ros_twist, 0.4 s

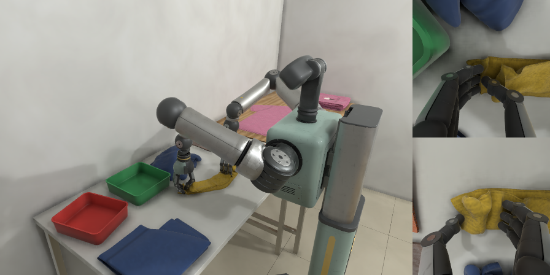R 446 -173 20, 0 3 -100, -24 97 3, 67, tips 0 -42 145, 23 47 147, 0 43 146, -23 40 147. L 527 99 19, 2 3 -100, -65 -76 -4, 0, tips 0 9 144, 23 -5 146, 0 -9 147, -23 -7 146. Base. Camera -183 941 764, 52 -75 -41, -82 -57 0

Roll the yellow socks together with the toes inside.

right_twist: {linear: {x: 0.000, y: -0.001, z: 0.020}, angular: {x: 0.00, y: 0.00, z: 0.00}}
right_gripper: {position: 0.062}
right_thumb: {thumb_x: 0.000, thumb_y: -0.001, thumb_z: -0.002}
right_index: {index_x: 0.000, index_y: -0.004, index_z: 0.000}
right_middle: {middle_x: 0.000, middle_y: -0.004, middle_z: 0.000}
right_ring: {ring_x: 0.000, ring_y: -0.004, ring_z: 0.000}
left_twist: {linear: {x: -0.003, y: -0.003, z: 0.012}, angular: {x: 0.04, y: -0.03, z: 0.00}}
left_gripper: {position: 0.000}
left_thumb: {thumb_x: 0.000, thumb_y: -0.031, thumb_z: -0.017}
left_index: {index_x: 0.000, index_y: 0.017, index_z: -0.008}
left_middle: {middle_x: 0.000, middle_y: 0.018, middle_z: -0.009}
left_ring: {ring_x: 0.000, ring_y: 0.017, ring_z: -0.008}
cmd_vel: {linear: {x: 0.000, y: 0.000}, angular: {z: 0.000}}
